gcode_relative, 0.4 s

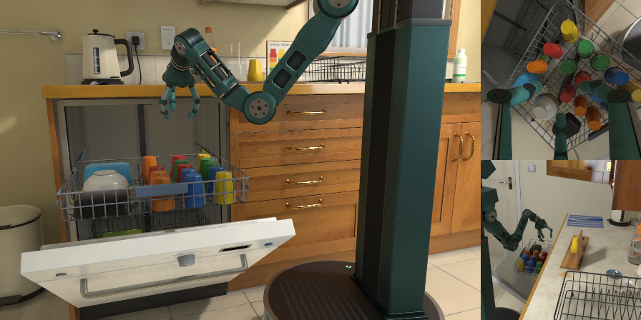R 517 -200 824, 11 -31 -95, -35 88 -33, 70, tips 0 -43 152, 37 21 153, -37 22 152. Base. Camera 440 983 890, -10 -98 -19, -99 11 -1

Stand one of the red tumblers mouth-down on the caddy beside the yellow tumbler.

G91 G1 X50.5 Y34.3 Z-85.9 A3.9 B1.2 C9.8 S70.0
